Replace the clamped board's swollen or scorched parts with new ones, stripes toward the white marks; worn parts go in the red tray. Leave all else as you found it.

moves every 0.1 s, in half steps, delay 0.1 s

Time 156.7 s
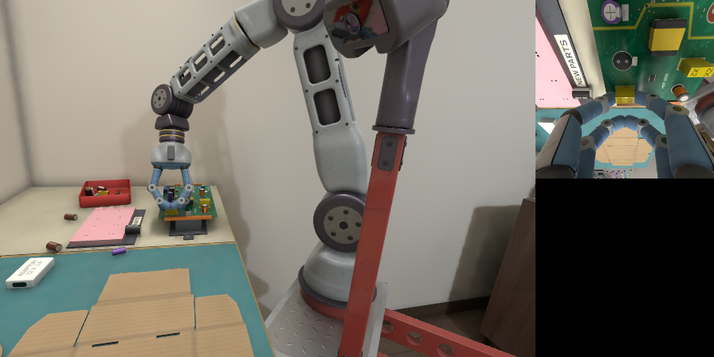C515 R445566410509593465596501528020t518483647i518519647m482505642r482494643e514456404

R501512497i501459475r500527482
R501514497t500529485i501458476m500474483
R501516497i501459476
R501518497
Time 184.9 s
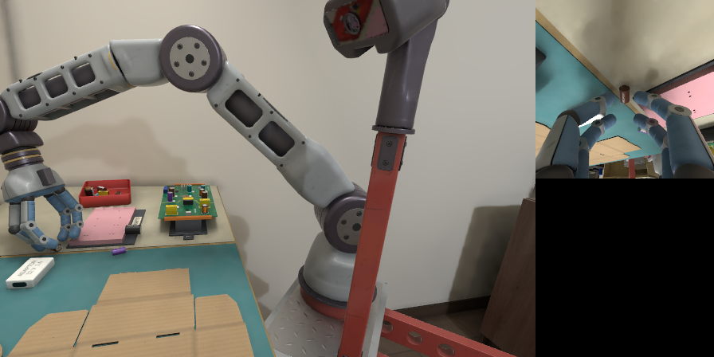C515 R398577379536593489530500595026t518479647i518521646m482520646r482479647e465487389

hold
R500500500
Rt500503500i500499500m500499500r500502500
Rt500506500i500495500m500495500r500505500
hold
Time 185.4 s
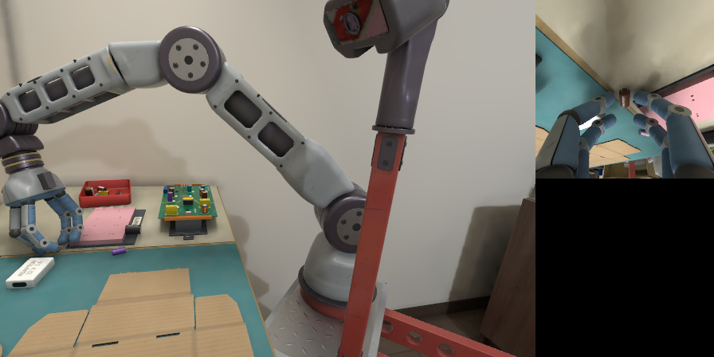C515 R398578379536593489530500595024t518480647i518520646m482520646r482480647e465488389

Rt500506500i500495500r500505500
Rt500506500i500495500m500495500r500506500
Ri500495500m500495500r500506500
Rt500501500i500499500r500505500
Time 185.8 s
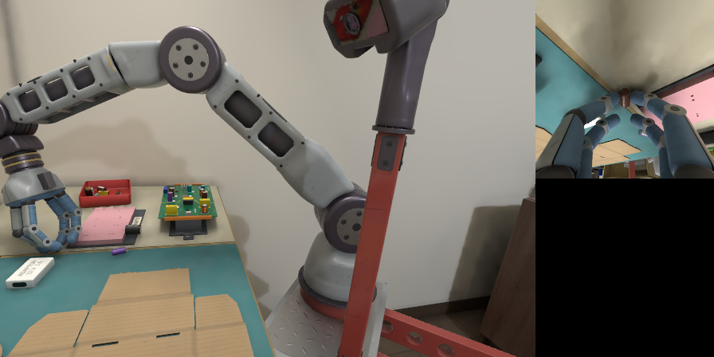C515 R398578379536593489530500595013t518487647i518515647m482515646r482486647e465488389

Rt500503499i500497499r500503499
Rt500507497i500492497m500495498r500506497
Rt500508496i500490496m500494497r500506496
Rt500508497i500489496m500494497r500506497
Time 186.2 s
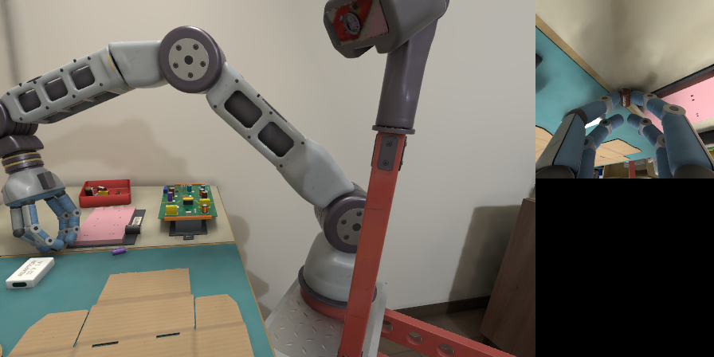C515 R398578379536593489530500595011t518488647i518515647m482510646r482492645e465488389

hold
hold
R500480500
R500458500
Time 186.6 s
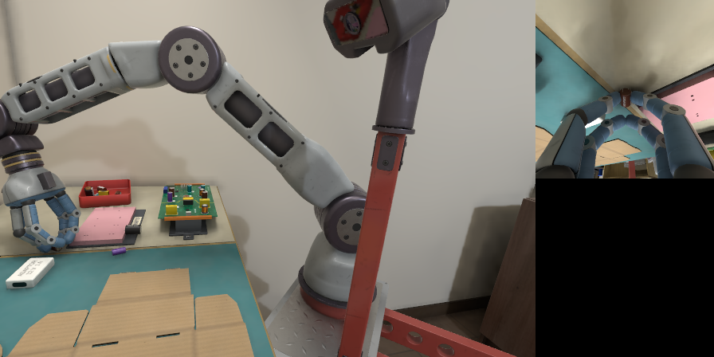C515 R398578379536593489530500595011t518488647i518515647m482508644r482494644e465488389

R500432500
R503422505
R511430519500498500500
R520452537500494500500
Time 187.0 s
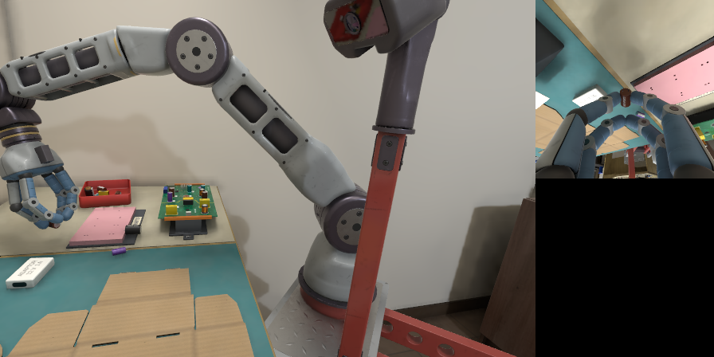C515 R398563380536593489530500595011t518488647i518515647m482508644r482494644e468484389

R534474561498488501500
R546490587500484500500
R555500602501482502500
R557502606501482502500
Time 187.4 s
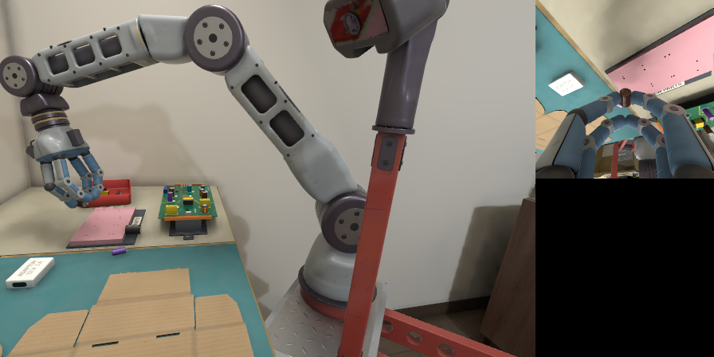C515 R406558395536593492521500598010t518488647i518515647m482508644r482494644e474478394

R558500607500482500500
R557500608500482500500
R558500610501480502500
R559500609503480501500
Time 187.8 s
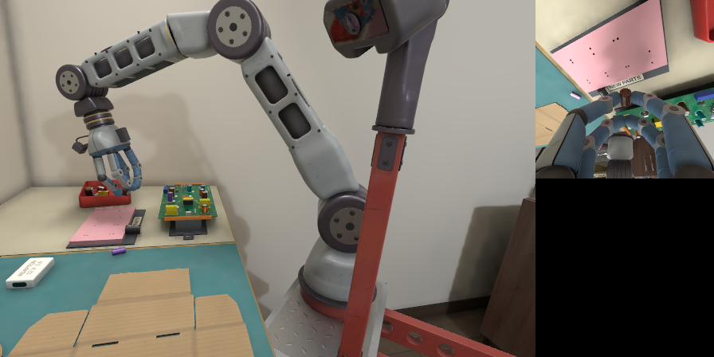C515 R419559418536593496508501600010t518488647i518515647m482508644r482494644e483471402

R558500607502482499500
R558500607502482499500
R558500607502480499500
R557498608502480499500
